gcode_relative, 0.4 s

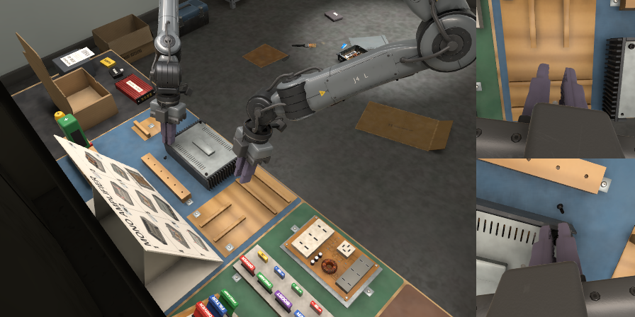R 310 -100 67, 29 9 -95, 43 -90 4, 8. L 276 209 133, 33 -7 -94, -20 -98 0, 17. Base. Camera 645 677 868, -40 -53 -75, -74 66 -7

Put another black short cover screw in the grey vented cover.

T1 G91 G1 X3.0 Y1.8 Z-0.6 A0.0 B0.0 C0.0 S5.6
